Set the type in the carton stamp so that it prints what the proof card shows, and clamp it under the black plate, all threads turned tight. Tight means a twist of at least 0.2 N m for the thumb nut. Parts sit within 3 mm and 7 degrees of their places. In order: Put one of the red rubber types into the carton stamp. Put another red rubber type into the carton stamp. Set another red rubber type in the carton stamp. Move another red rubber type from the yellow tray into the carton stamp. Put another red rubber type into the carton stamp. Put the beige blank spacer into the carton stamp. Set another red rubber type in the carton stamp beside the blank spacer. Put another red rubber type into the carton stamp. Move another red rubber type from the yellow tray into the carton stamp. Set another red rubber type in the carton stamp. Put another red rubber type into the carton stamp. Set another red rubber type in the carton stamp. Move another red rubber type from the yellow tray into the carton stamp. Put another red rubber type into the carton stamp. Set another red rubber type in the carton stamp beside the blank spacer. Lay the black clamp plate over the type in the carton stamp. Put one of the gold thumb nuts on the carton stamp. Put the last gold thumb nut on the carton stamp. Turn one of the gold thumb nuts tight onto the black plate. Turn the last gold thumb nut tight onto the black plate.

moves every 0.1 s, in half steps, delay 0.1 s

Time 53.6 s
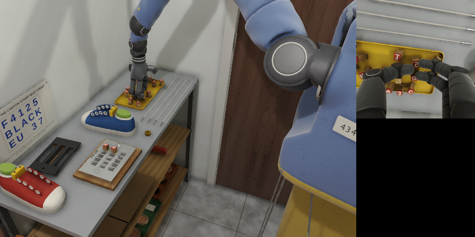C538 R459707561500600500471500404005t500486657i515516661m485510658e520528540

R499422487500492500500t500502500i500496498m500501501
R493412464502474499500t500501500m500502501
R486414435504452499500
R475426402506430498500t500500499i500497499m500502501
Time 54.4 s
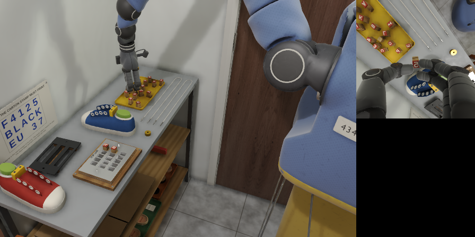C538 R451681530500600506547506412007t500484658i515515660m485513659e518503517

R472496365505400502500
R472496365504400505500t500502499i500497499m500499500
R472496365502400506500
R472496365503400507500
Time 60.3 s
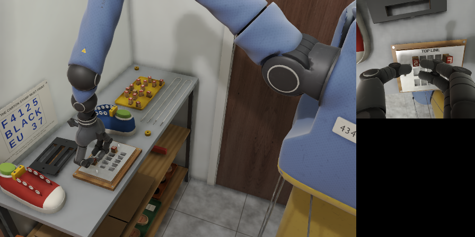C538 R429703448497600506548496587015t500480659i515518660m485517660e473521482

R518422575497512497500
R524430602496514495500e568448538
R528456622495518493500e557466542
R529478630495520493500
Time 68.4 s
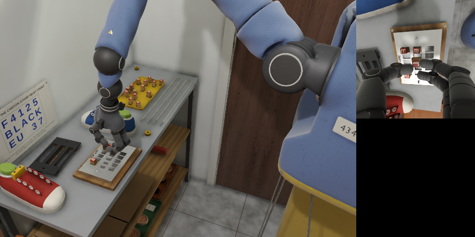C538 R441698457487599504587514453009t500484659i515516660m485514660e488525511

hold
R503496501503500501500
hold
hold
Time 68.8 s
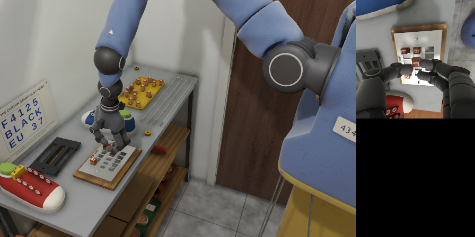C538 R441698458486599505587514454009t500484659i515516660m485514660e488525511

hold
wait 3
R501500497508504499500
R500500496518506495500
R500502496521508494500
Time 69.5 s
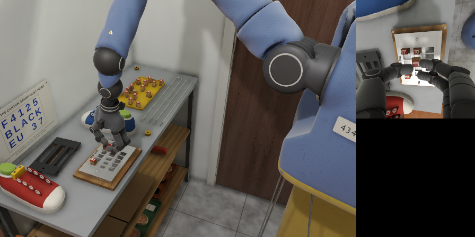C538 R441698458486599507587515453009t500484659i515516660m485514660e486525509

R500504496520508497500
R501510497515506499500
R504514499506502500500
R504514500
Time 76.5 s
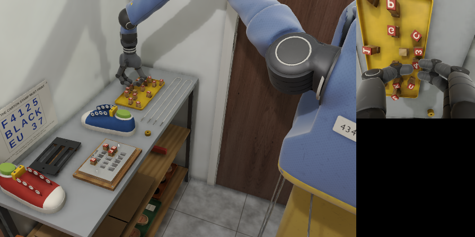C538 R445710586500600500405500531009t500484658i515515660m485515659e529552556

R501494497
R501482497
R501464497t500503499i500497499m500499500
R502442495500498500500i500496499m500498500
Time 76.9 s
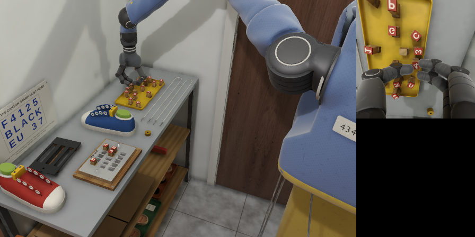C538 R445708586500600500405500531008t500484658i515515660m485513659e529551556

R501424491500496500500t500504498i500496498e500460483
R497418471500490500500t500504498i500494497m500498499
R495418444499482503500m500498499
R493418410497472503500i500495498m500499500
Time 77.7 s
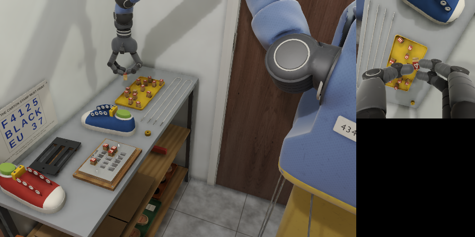C538 R442680562496600498400496504006t500485658i515515661m485511659e537528548

R485494366493456503500i500497499m500502501
R488498368493456503500
R488498368493458503500t500501500
R487496366493458503500
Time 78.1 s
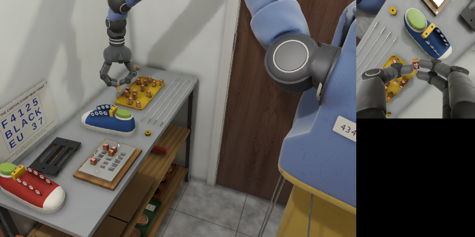C538 R439678530495600492405493468007t500484658i515515661m485513660e534525544

R487498366491456504500
R488498368492456501500
R488498369492458501500t500501499
R488498369492458501500i500498499
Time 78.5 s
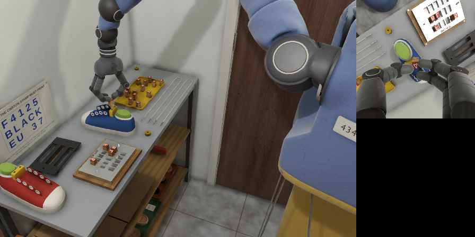C538 R435678502498599486420490440007t500484659i515515661m485513660e526525541

R489498376492460501500
R491506388493464498500
R490518403493468498500
R491540422494474500500
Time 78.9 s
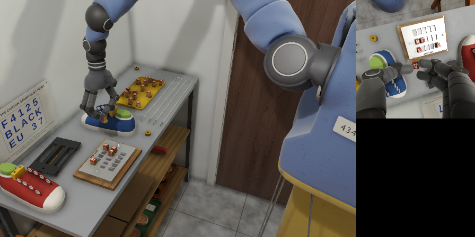C538 R433679477502598482440487421007t500484659i515515661m485513660e514528536

R495558442496482501500
R498566462498488501500
R500562478498492501500
R502548489
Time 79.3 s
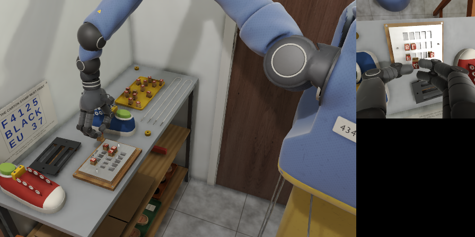C538 R431692466505598480451485414007t500484659i515515661m485513660e501537533

R502528495
R504510500
hold
hold
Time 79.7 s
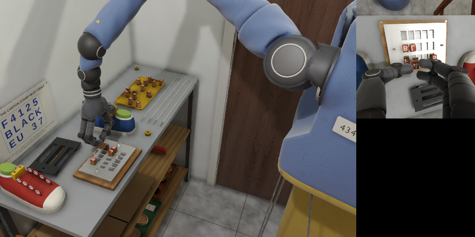C538 R431698465505598479451484414007t500484659i515515661m485513660e497542533

hold
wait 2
R503496501
R503496503
hold
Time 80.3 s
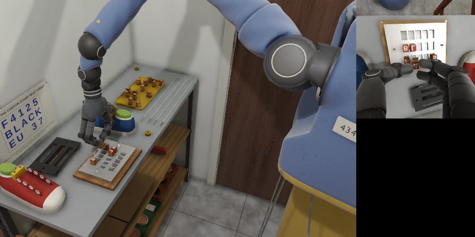C538 R431698465505598479451484414007t500484659i515515661m485513660e497542533

hold
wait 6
R506500498499496496500
R507502495495494493500
R505510496497496493500
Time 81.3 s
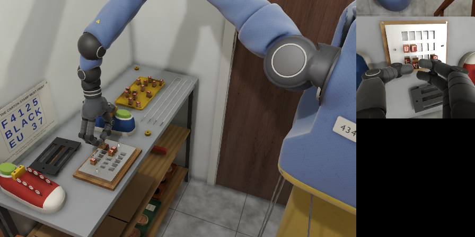C538 R432698465506598479452484414007t500484659i515515661m485513660e497542533

R502516499499498496500
R502516499
R503512501
R503510501
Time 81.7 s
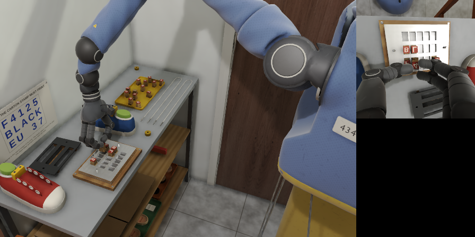C538 R432702464510597477453485413007t500484659i515515661m485513660e495545532

R501508504
R500506504
R501504504503500501500
R504504499512500504500
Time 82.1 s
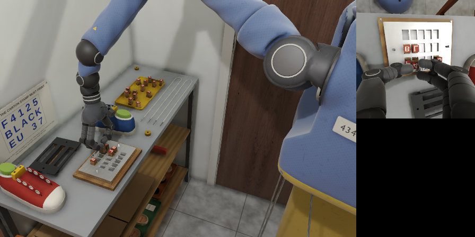C538 R432704465510597478453485413007t500484659i515515661m485513660e494546532

R505502492522500507500
R504502488527500509500
R505502490526500507500
R504500494519500504500i500497498
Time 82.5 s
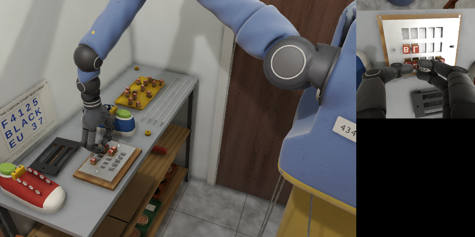C538 R432705464506599490454494411007t500484659i515515661m485513660e490546528

hold
hold
Rt500502500
R504498499
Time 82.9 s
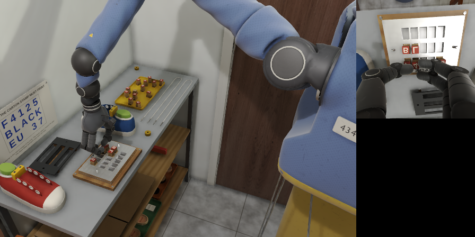C538 R432705464505600498454501411008t500484658i515514660m485513660e487548526

Rt500501500i500499500
Rt500499500i500501500
Rt500497500i500502500m500502500
Ri500503500m500503500
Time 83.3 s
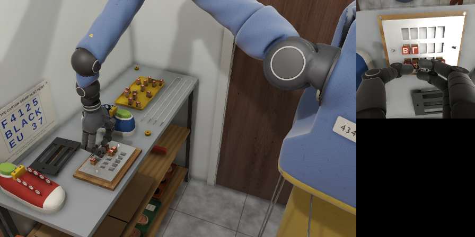C538 R432705464505600498454501411008t500484658i515515661m485513660e486548526

Ri500502500
R503496501t500497500i500502500m500502500
R503482501
R502464506500502500500m500501500
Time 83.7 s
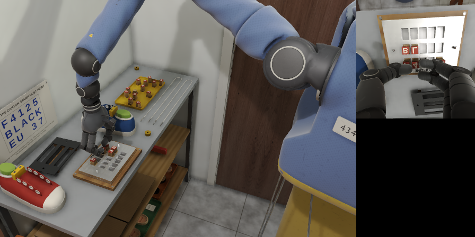C538 R432705464505600498454501411014t500481658i515518661m485516660e486548526

R504440526500510500500m500502500
R507424551499520503500t500501500
R510420588499532503500
R512432615500542500500
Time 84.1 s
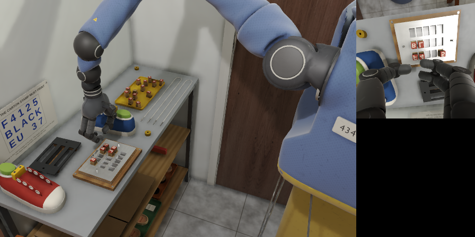C538 R433693471503600498445500416015t500480658i515518661m485518660e495539529

R512456632500550500500
R509482636500552500500
R511494639502552499500
R512498641502552499500
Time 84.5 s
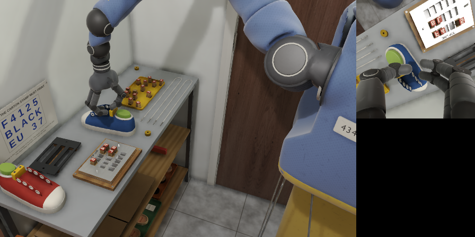C538 R435685499502600497419500442015t500481658i515518661m485518660e512529536

R513496639503552501500
R512496637503552501500
R513496634503552501500
R512498637503552501500
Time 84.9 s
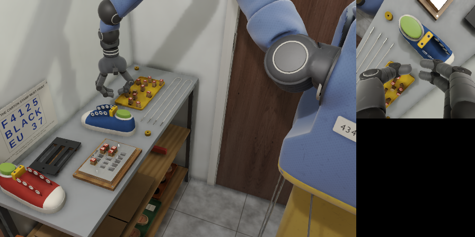C538 R437685529501600497403500477015t500481658i515518661m485518660e523529542

R511498633504550500500
R511498633504550500500
R511502622504546500500
R509510608502542499500
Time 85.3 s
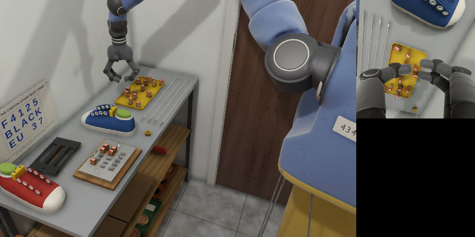C538 R440686558500600498401500514015t500481658i515518661m485518660e531532548

R505532586502534499500
R504552567503526501500
R504566544504518500500
R504570526504512499500
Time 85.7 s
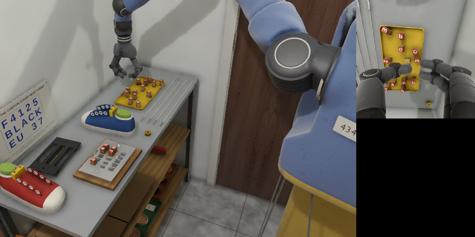C538 R441694576500600498407500537015t500481658i515518661m485518660e532540553

R502554510
R500536500
R501514497
R500502496501500502500
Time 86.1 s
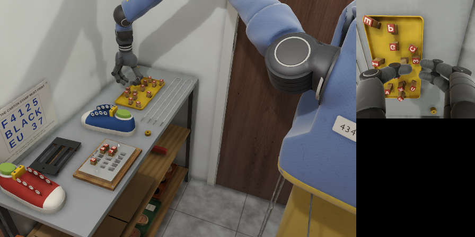C538 R442705579501600499408501540015t500481658i515518661m485518660e528548555

hold
hold
hold
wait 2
R500496496
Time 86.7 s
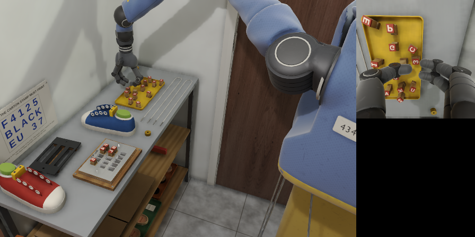C538 R441705579500600499409500540015t500481658i515518661m485518660e528549555

hold
hold
hold
R500506496
R500516496
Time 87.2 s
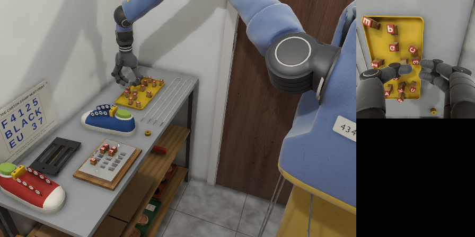C538 R441705579500600499409500540015t500481658i515518661m485518660e528549555

R501520497
R501516497
R501508497
R501502497
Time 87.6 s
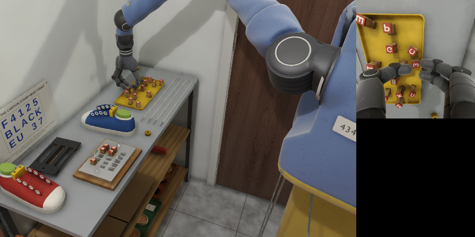C538 R441710578500600499408500540015t500481658i515518661m485518660e527552555

hold
R501498497t500503500i500496499m500497500
Rt500502499i500497498m500498499
Rt500503500i500497499m500497500
Rt500502499i500498499m500498499
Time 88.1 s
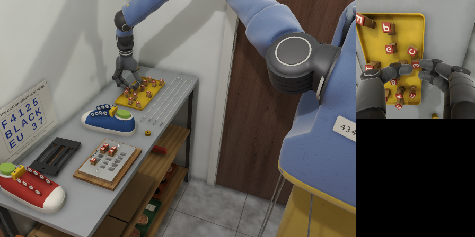C538 R441710579500600499408500540011t500482658i515516660m485516660e527552556

Rt500505498i500496499m500496499
Rt500507496i500493497m500495497
R501496497i500494497m500497498
R501494497t500506497i500493497m500498499
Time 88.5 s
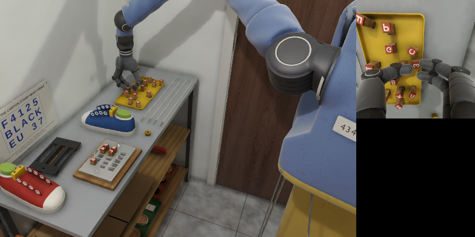C538 R441710579500600499408500540009t500483658i515516660m485513658e527552556

R501490497t500505498m500500501
R503490503t500504498i500494497
R505492509t500503499i500494498m500501501
R509496518t500502499i500495498m500502501
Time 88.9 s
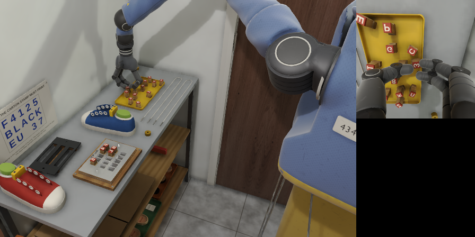C538 R441709579500600499408500540008t500484658i515517661m485511658e527551556

R510498526t500501499
R512498530t500501499i500496498m500502501
R512496532
R514496531i500497499
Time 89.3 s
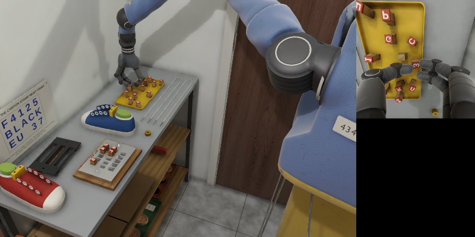C538 R443709584500600499408500540009t500483658i515516661m485513659e528552556

R513496529e489508498
R513498527
R511498524
R508500514
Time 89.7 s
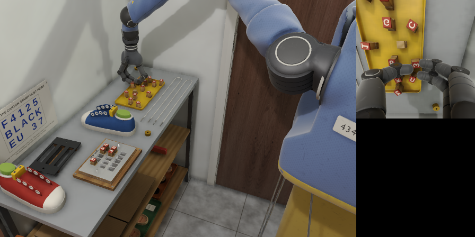C538 R446709591500600499408500540009t500483658i515516661m485514659e529551556

R504500505
R502500499
R499502498
hold
